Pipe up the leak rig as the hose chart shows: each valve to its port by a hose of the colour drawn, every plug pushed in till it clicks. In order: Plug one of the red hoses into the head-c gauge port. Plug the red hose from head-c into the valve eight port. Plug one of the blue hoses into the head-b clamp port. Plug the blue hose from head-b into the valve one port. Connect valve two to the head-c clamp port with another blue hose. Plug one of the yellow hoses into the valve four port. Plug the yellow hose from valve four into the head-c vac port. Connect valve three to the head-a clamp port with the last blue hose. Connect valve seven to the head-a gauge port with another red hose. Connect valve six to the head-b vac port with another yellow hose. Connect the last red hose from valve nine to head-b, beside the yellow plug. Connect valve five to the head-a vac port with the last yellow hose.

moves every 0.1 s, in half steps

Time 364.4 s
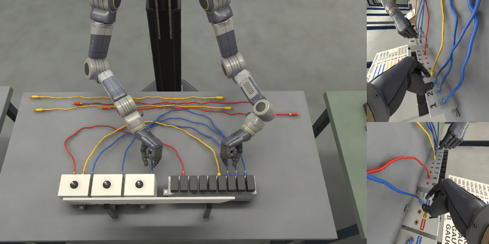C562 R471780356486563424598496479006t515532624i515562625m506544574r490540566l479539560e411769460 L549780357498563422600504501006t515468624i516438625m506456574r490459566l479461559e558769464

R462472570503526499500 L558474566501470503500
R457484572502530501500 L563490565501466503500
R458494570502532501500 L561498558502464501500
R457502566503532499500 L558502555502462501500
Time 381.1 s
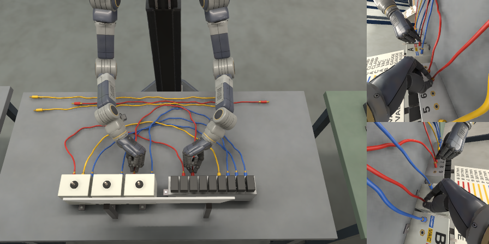C562 R456787352489573432598496479000t514539625i516555627m506544569r490541562l478540556e420771461 L512786350499569427600505503000t515462623i516446624m507457570r490459563l478460557e547769458

L501508490503504499500t500509502i499490502m500500502r500500502l500500502
L499508491503504499500t500505501i499493501m500500502r500500502
Li499498500m500500502
L500500500500502500500m499500502r500501501
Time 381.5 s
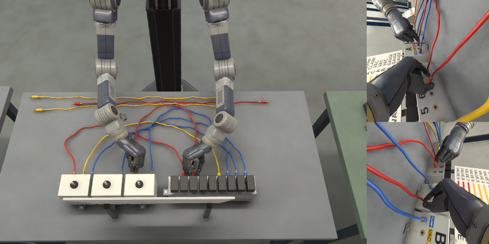C562 R456787352489573432598496479000t514539625i516555627m506544569r490541562l478540556e420771461 L512788348498570429600504501009t515470625i515436625m507457573r490459565l478460559e548767456

L501500503i500501500r500501501l501501501
hold
Lt500495500i500503501
Lt500494500i500505500
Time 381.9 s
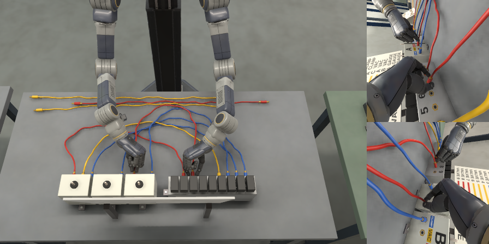C562 R456787352489573432598496479000t514539625i516555627m506544569r490541562l478540556e420771461 L512788348497570429600504500006t515468625i515437626m506457574r490460566l479461560e548767456

Lt500494500i501506500
Lt500494500i501507500
Lt500494498i501506498
Lt502483493i503517493m500500498r500499498l500499498
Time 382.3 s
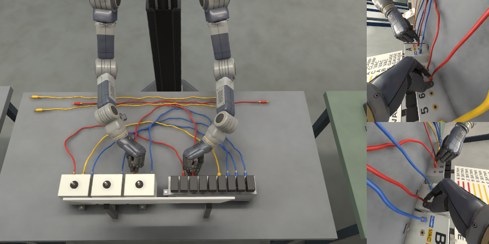C562 R456787352489573432598496479000t514539625i516555627m506544569r490541562l478540556e420771461 L512788348497570429600504500001t515465625i516441627m506457574r490460566l479461560e548767456

Lt503472487i505526487m501500497r500500497l501500497
Lt504469485i506529485l501500497
L499498502m500500497r500500497l501500497
L499498496t504470486i506529485m500500497r500500497
